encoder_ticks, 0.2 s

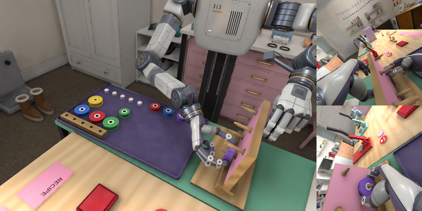R joints 45 10 -57 78 38 -31 114, 641 156 83, 10 99 -12, 86 -14 -48, 51, tips 16 11 124, 24 78 125, 6 77 125, -10 43 56, -22 42 51. L joints 110 63 -119 119 40 -43 81, 587 237 162, 28 -16 -95, -96 4 -29, 46, tips 15 -16 124, 24 -77 125, 7 -77 125, -10 -40 66, -21 -39 59. Torso joints 644. Base. Camera 1086 122 535, -73 -31 -60, -43 90 6
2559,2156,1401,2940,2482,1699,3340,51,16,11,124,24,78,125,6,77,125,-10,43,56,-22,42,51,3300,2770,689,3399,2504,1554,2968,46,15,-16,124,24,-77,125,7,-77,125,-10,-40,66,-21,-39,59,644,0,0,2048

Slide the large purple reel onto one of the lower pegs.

2560,2137,1403,2924,2470,1698,3342,36,16,24,123,23,72,125,6,71,124,-10,43,55,-21,41,51,3300,2770,690,3400,2504,1554,2968,46,15,-15,125,24,-77,125,7,-77,125,-10,-40,66,-21,-39,59,644,0,0,2048
